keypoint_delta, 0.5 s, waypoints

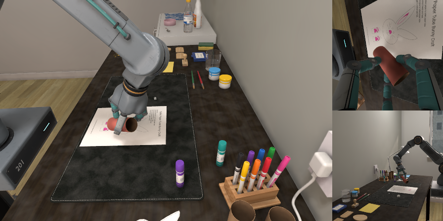R -147 379 483, -39 88 26, 68 47 -57, 42, tips 0 -25 146, 27 15 146, -27 15 146. Camera 480, -3 58 81, 100 5 0

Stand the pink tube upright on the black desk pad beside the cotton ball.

R438484638575551441555502441t500501499i493499498m507499498
